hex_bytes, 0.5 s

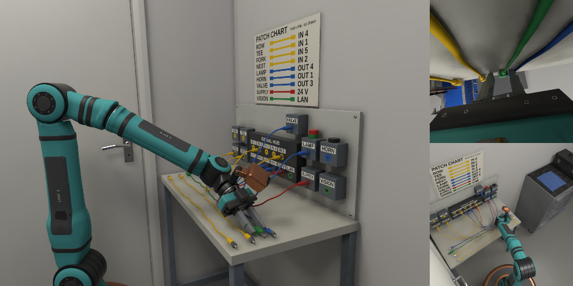R 104 391 786, 50 58 -65, 79 1 61, 31. Camera 406, -1 18 98, 100 3 0

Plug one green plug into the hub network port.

800800800800800800FF2
